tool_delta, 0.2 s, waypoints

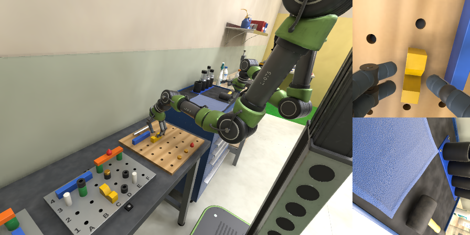R 384 345 1098, -33 67 67, -29 -74 60, 126, tips 0 -75 146, 12 74 147, -12 74 147. L -52 517 773, 0 100 -1, -86 0 52, 32, tips 0 25 145, 12 -24 147, -12 -24 147. Base. Camera 1439, 5 47 88, 99 -11 0

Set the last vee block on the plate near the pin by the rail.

R500500500t500500500i500500500m500500500 L488504499499498506501t500499500i500500500m500500500 B500500500
